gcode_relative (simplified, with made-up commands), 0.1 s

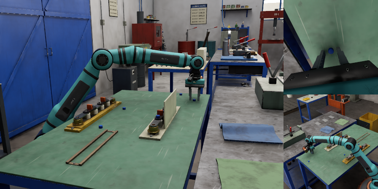R 845 449 17, 0 0 -100, -100 -9 0, 38. Base. Camera 1164 -1110 429, -38 89 -24, 92 39 -2

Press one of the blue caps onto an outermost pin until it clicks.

G4 P0
